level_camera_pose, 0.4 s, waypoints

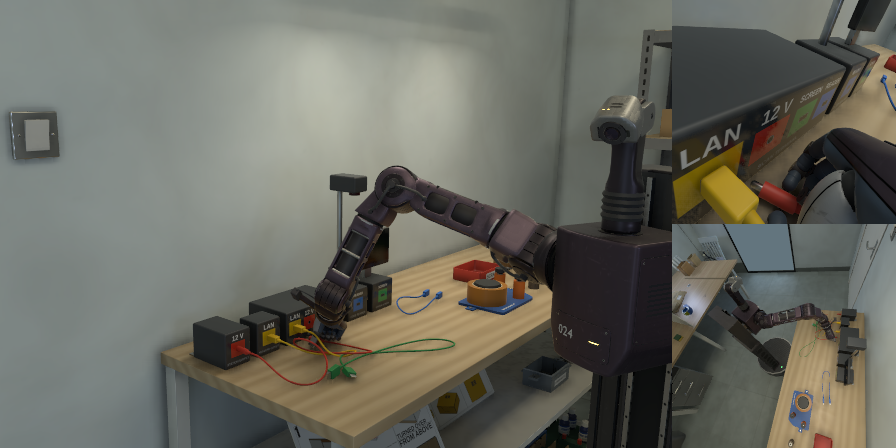R -42 577 1465, -37 91 16, 39 0 92, 10, tips 14 23 90, 15 55 91, 5 37 63, -8 34 55, -17 33 50. Base. Camera 574, 0 20 98, 100 -1 0
R489644616463591516539500592010t500500500i500500500m500500500r500500500l500500500 B500500500

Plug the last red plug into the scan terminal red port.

R489644616463591516539500592004t500504500i500495500m500500499
